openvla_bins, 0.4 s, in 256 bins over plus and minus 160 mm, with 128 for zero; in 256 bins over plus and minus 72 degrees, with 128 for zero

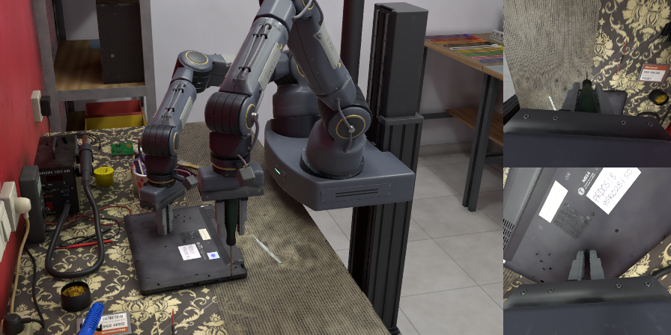R -206 144 1425, -1 91 41, -50 35 -79, 9. L -38 112 1104, -1 91 41, -97 9 -22, 26. Base. Camera 747, 1 -91 -41

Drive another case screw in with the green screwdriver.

128 128 128 128 128 128 0 128 128 128 128 128 128 0 128 128 128
